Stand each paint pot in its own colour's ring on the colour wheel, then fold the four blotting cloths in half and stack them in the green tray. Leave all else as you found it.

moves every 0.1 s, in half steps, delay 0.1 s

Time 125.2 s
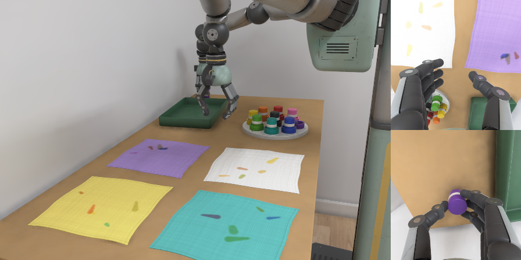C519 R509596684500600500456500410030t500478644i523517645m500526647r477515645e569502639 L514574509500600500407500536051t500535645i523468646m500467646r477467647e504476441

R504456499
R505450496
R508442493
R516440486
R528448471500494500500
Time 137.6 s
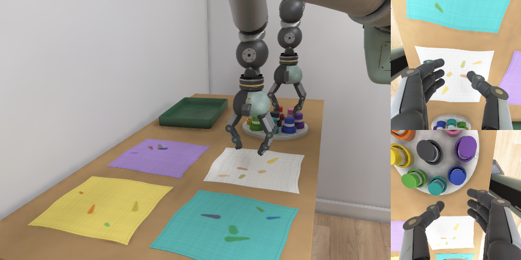C519 R571581533500600500593500464046t500468645i523530647m500531646r477531647e594477592 L532584460500600500407500536044t500531645i523469646m500469646r477470646e518482396

R445498424 L505522503
R442500422 L503522501
R444500422498498501500 L503522501
R447504425 L503522501
R453522436 L504520501500498500500
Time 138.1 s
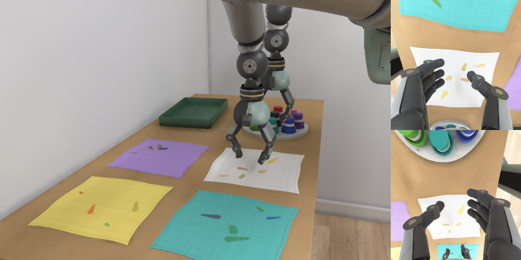C519 R556581512501600500594499465046t500468645i523530647m500531646r477531647e577479573 L533591460500600500407500536045t500531645i523469646m500469646r477470646e516486398

R463544447 L504520501
R479558469e473534456 L503518501
R494558487e484534478 L503516501
R500546500 L503510503
R503532503 L503506503
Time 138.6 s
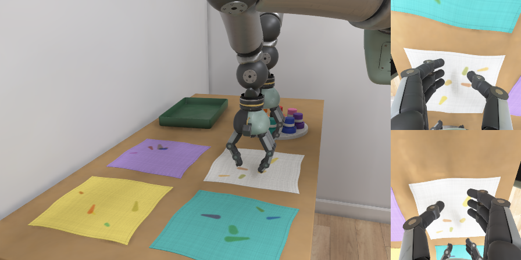C519 R548594502501600500594499465046t500468645i523530647m500531646r477531647e571488563 L533596460500600500406500535045t500531645i523469646m500469646r477470646e515489399

R503516503501498502500
R504504501
hold
hold
hold
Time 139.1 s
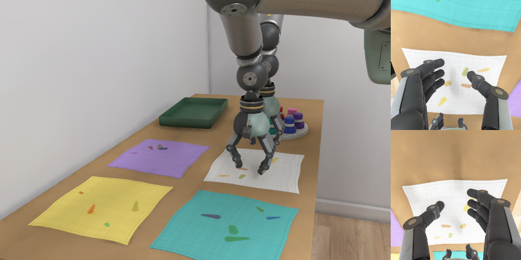C519 R548597502500600500594500466046t500468645i523530647m500531646r477531647e570490563 L533597460500600500406500535045t500531645i523469646m500469646r477470646e515489399

hold
hold
R503498503
L504498501
hold
hold
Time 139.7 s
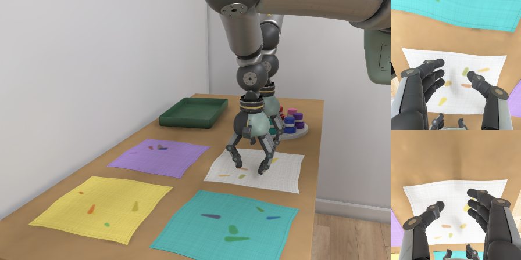C519 R548597503500600500594500466046t500468645i523530647m500531646r477531647e570490563 L533597460500600500406500535045t500531645i523469646m500469646r477470646e515489399

L503498501
R501504502 L503502503
R499512503 L505510503
R499520503 L507520502
R501524502 L505526503e495512510
R500526500 L504526501e496510512
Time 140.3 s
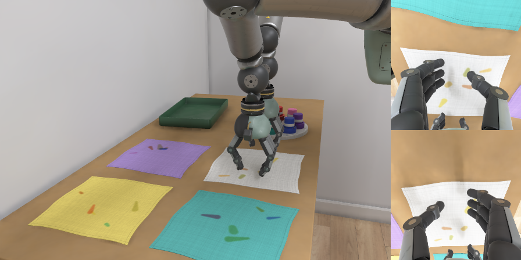C519 R548600503500600500594500466046t500468645i523530647m500531646r477531647e570492562 L534600461500600500406500535045t500531645i523469646m500469646r477470646e515491401

R503522501 L504522501
R503516501 L503514501
L503506501
hold
hold
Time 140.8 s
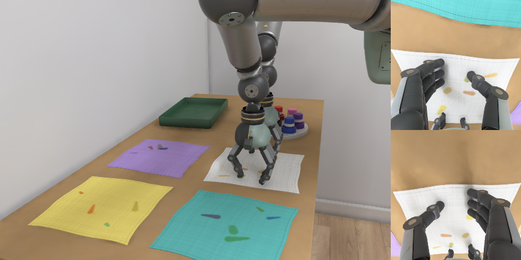C519 R548605503500600500594500466046t500468645i523530647m500531646r477531647e570495562 L534605461500600500406500535045t500531645i523469646m500469646r477470646e514493402

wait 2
R503502501 L503500501
R503504501 L503502501
R503504501 L503504501
R503504501 L502504499
L502504499
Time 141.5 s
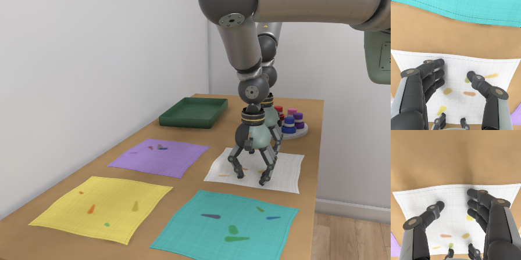C519 R548605503500600500594500466046t500468645i523530646m500531646r477531647e570495562 L534605461500600500406500535045t500532645i523469646m500469646r477470646e514494402

L502504499
Lt500501500
Ri500501500 Li500500501
Rt500501500
Lm500500501
Lr500499501
Ri500501501
Rt500503500i500497500m500497500r500496500 Lt500497500i500503500m500503500r500503500
Rt500505500i500496500m500495500r500495500 Lt500496500i500505500m500505500r500505500
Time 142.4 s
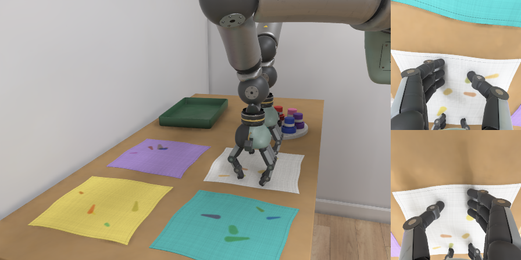C519 R548605503500600500594500466045t500468645i523530646m500530646r477530647e570495562 L534605461501600500406501535044t500532645i523470647m500470647r477470647e514494402

Ri500495500 L502502499t500495500m500505500
Rt500505500m500496500r500495500 Lt500496500i500505500m500505500r500505500
Rt500505500i500496500m500496500r500495500 Lt500496500i500505500m500505500r500505500
Rt500505500i500495500m500496500r500495500 Lt500496500i500505500m500506500r500505500
Rt500505500m500496500 L496504501t500496501i500505500r500506500
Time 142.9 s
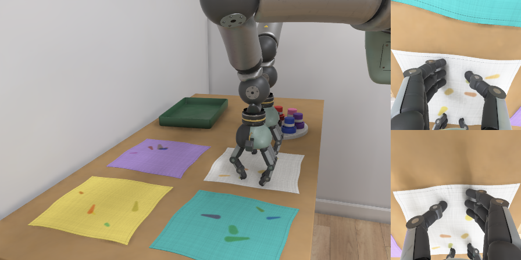C519 R548605503501600500594499466031t500475645i523528647m500524646r477528647e570495562 L535605461501600500406501535034t500526645i523473647m500474647r477474647e514494402

Rt500505500i500495500m500496500r500494500 Lt500496501i500506500m500506500
Rt500505500i500495500m500496500 L496502501t500495500m500506499r500502499
Rt500505500i500495500m500496500r500498500 Lt500494499i500506499m500506499
Rt500505500i500499499m500496500r500499499 Lt500494499i500503499m500506499
Rt500505500m500496500 Lt500494499i500502499m500505500
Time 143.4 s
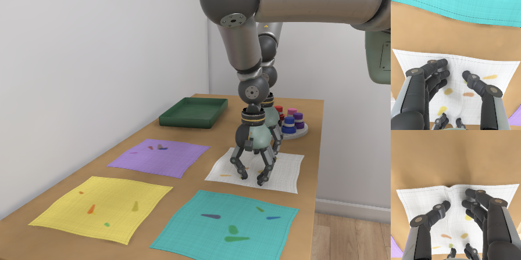C519 R548605503501600500594499466019t500481645i523527647m500518646r477527647e570495562 L534605461501600500406501535021t500520645i523475647m500482646r477476646e514494402

Rt500505500m500496500 Lt500495500i500501500m500504500
Rt500505500i500499500m500496500r500499500 Lt500495500i500501500m500504500
Rt500505500m500496500r500499500 L503504501t500495500i500501500m500504500
Rt500506500m500496500r500499500 Lt500495500m500504501
Rt500506499m500496500r500499500 L504502499t500499499m500504500
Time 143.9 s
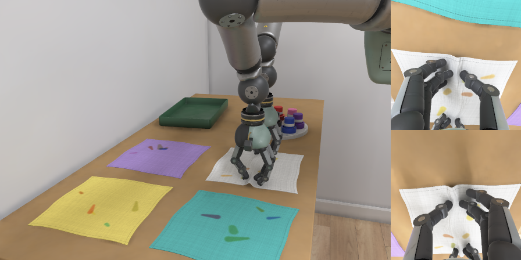C519 R547605503500600500594500466010t500485646i523528647m500512646r477529647e569495562 L534605461500600500406500535011t500517645i523473647m500488647r477476646e514494402

Rt500507499m500496500 Li500501500m500505500
Rt500507499m500495500 Lm500506500
Rt500507499m500495500 Lm500506500
R504502501t500502499m500495500 L500504500m500503499
R504504501m500494500 Lt500497500i500502500r500501500
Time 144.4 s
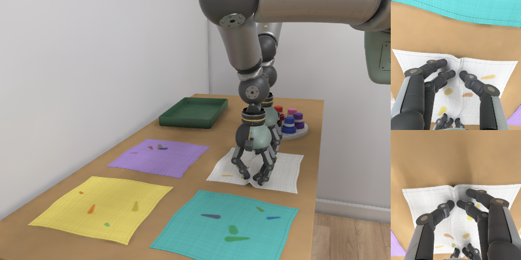C519 R547605503499600500594501466003t500488646i523528647m500509647r477528647e569495562 L534605461501600500406501535006t500516644i523475647m500492647r477476646e514494402

Rm500493499 Lt500494498i500504499m500504498r500503499
Rt500505498i500499500m500497499r500498500 L501502502t500493497i500505499m500505498r500504499
Rt500509497i500497500m500496498r500497500
R503504501t500511496i500496499m500495497r500496499
L498502501t500496499
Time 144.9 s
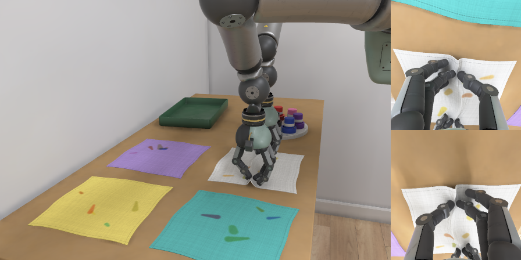C519 R547605503500600500594500466000t500491645i523525646m500508648r477525647e570495562 L534605461501600500406501535002t500511643i523478646m500492646r477479645e514494402

Rt500509496m500493497r500497499 Lr500501500
Rt500508497
Ri500499500 Lm500506498r500501500
L501504502
Lt500497499i500502499r500501500
R504506501
L500502500i500502500
R504504501
hold
Lm500507498
Lt500496499
L501504502
hold
Lr500501500
L500502500
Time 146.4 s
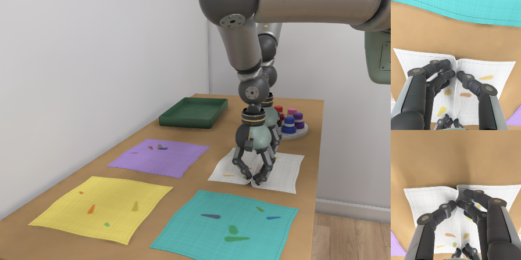C519 R547605503500600500594500466000t500492644i523523646m500509647r477523646e570495562 L534605461501600500406500535001t500510643i523481646m500492647r477482645e514494402

Li500501500
hold
Lm500508498
hold
L501504502
Lt500496499
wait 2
Rt500515493i500496499m500488496r500496499 Lt500488495i500505499m500512496r500505499
Rt500524486i500490497m500483492r500490497 L500502500t500479489i500510497m500517493r500510497
Rt500528482i500488496m500480491r500488496 Lt500475485i500513496m500521491r500513496
Rt500528482i500490497m500478490r500490497 Lt500477485i500510496m500522490
R506504500 Lt500481488i500507497m500524489r500506498
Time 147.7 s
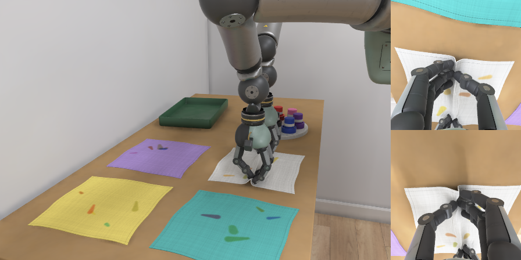C519 R547605503499600500594501466000t500499641i523513643m500511648r477513643e570495562 L534605461500600500406500535000t500500639i523491643m500491648r477492642e514494402

R506504500t500520488m500476490 L502502499t500483490i500504499r500504499
Rt500519488i500498500m500475490r500498500
Rm500474489 Lt500483489m500526489
R506504500t500520487i500498500m500473489r500498500 Lt500483489i500502500r500502500
Rt500520486 Lt500482488
R507504502t500521486i500498500m500472488r500498500 Lr500502499
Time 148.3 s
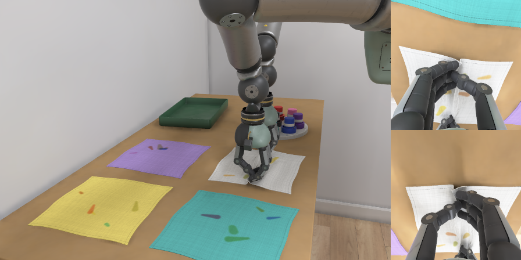C519 R547604503500600500594500466000t500503641i523508642m500512649r477508642e570495562 L534605461500600500406500535000t500499640i523497641m500491649r477497642e514494402

R505504503 Lt500481488i500502499m500526488r500503499
Ri500498500m500472488r500498500
Rt500521486m500471488
Ri500498499r500498499 L504504499t500481487
Rt500521485
Lr500502499
R505502503t500521485i500499500 L504502499
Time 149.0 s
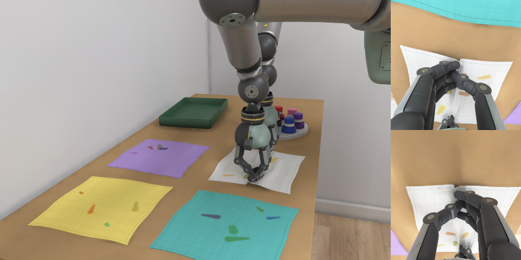C519 R547604503500600500594500466000t500504641i523505641m500513650r477505641e570495562 L534605461500600500406500535000t500499641i523498641m500490649r477498641e514494402

R505498503 L504498499
R504492501m500470487 L504492499
R504488501i500499500r500499500 L504486501i500501500
R504482501 L503482501t500481487
R503480501r500499500 L503480501i500501500
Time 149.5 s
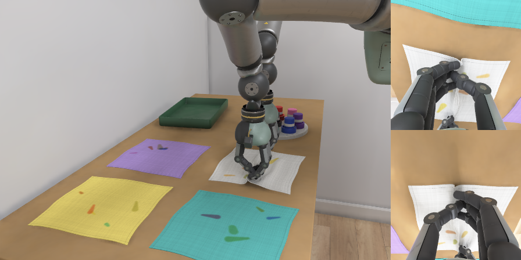C519 R548602503500600500594500466000t500505641i523504641m500513651r477505641e570493562 L534602461500600500406500535000t500498640i523499641m500490650r477499641e514492401

R503480501i500499500 L503480501i500501500r500502500
R503482501r500499500 L503480501
R503482501 L503480501i500501500
R503482501 L503480501
R503482501 L502482499t500481486
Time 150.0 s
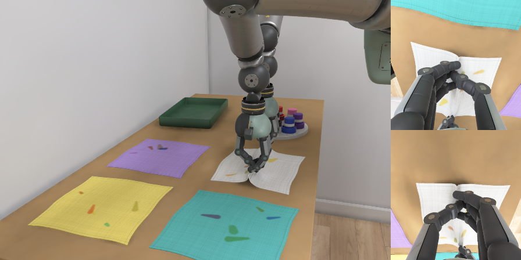C519 R548597503500600500594500466000t500505641i523504641m500513651r477504641e571490563 L534597461500600500406500535000t500498641i523500641m500490650r477500641e515489400

R503486501 L502486499
R503490501 L503492501
L503496501
hold
hold
hold
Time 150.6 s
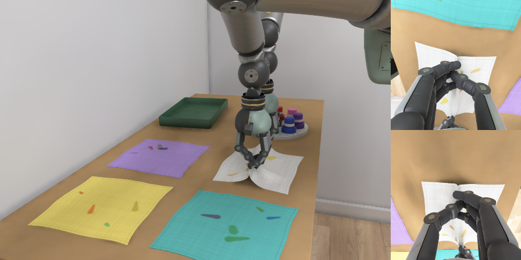C519 R548595503500600500594500466000t500505641i523504641m500513651r477504641e571489564 L534595461500600500406500535000t500498641i523500641m500490650r477500641e515488399

hold
R504500499
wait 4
R503496501 L503494501
R503490501 L503490501
R503484501 L503484501
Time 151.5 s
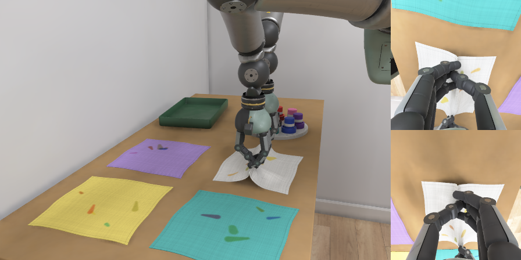C519 R548594503500600500594500466000t500505641i523504641m500513651r477504641e571488564 L534594461500600500406500535000t500498641i523500641m500490650r477500641e515488399

R502480499 L503480501
R502476499 L503474501
R503470501 L504470499r500501499
R503466501 L503466501t500483489i500501500m500528487e505476496
R503464501 L503462501
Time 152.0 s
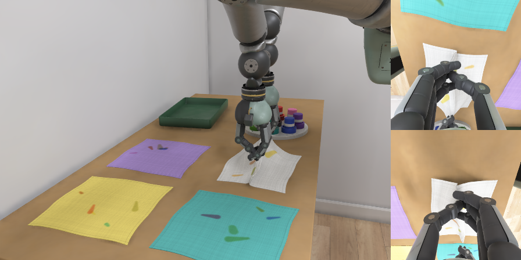C519 R548587503500600500594500466000t500506641i523504641m500513651r477504641e572484564 L534588461500600500406500535000t500495639i523500641m500489650r477501640e517483398

R503470501 L503468501t500484489
Lt500484488m500525487r500501500
R503496501 Li500501500
hold
R503498501 L503498501t500488492i500499501m500523489r500498501
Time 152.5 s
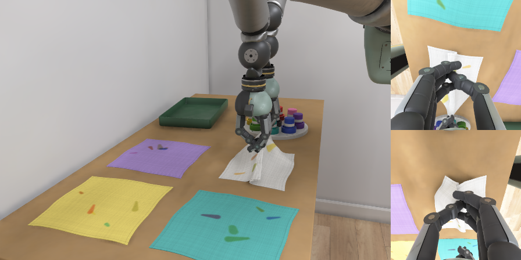C519 R548584503500600500594500466000t500506641i523504641m500513651r477504641e573482565 L534584461500600500406500535000t500494639i523501641m500488650r477502640e517481397

Lt500494495i500495502m500519491r500495502
Lt500498497i500493502m500516493r500493503
L503502501t500508501i500487504m500506496r500487504
L503504503t500531506i500476505m500487499r500476505
L503506503t500543505i500471504m500471499r500471504
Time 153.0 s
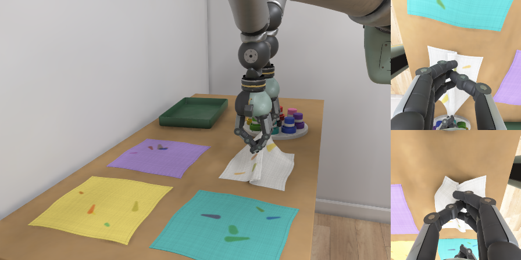C519 R548583503500600500594500466000t500506641i523504641m500513651r477504641e573482565 L534584461500600500406500535000t500503641i523487645m500487648r477488645e517481397

L503506503t500543503i500471501m500474500r500470501
L505508503i500480500m500478499r500479500
L505508503t500515499
L503508503t500507500m500494499
L503506503m500498499
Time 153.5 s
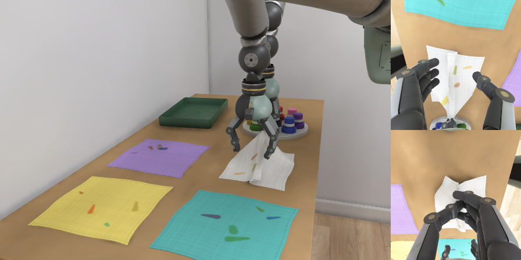C519 R548584503500600500594500466000t500506641i523504641m500513651r477504641e573482565 L534587462500600500406500535070t500544644i523458647m500457648r477458647e516483399

L505506503t500501501m500500499
L505506503t500499501m500501499
L503508503
L503508503t500499500
L503506503
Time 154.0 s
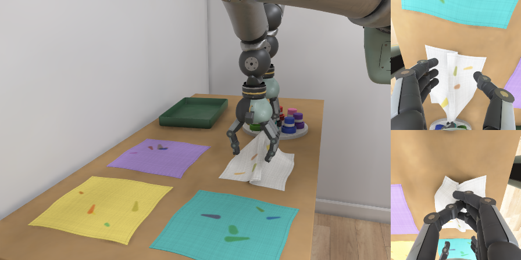C519 R548584503500600500594500466000t500506641i523504641m500513651r477504641e573482565 L534589462500600500406500535070t500545645i523458647m500457647r477457647e516484400

L503506503
L503506503
L506508504
L506508504
L503506503
